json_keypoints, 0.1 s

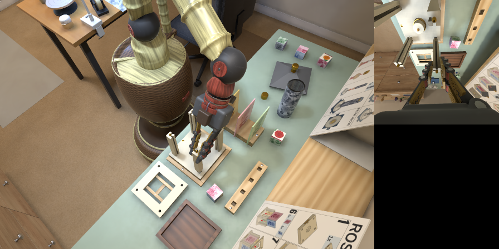R 526 -349 180, -4 -48 -88, 100 -9 0, 19. Camera 723 -582 848, -35 38 -86, 82 57 -9
{"arm": {"points": [530.9, -291.7, 284.7, 506.5, -347.4, 179.4, 545.6, -351.1, 179.6]}}

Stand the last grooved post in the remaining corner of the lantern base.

{"arm": {"points": [530.8, -291.1, 281.9, 511.2, -347.2, 176.7, 540.7, -350.0, 176.8]}}
